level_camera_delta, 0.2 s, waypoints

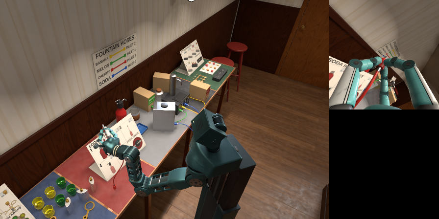R -292 911 907, -48 -11 87, 79 -50 37, 11, tips 0 -16 150, 7 4 147, -15 9 150. Base. Camera 2286, 3 64 77, 100 -4 0

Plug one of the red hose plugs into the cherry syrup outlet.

R500500500500500500489t498522487i497498499m524476478 B500500500
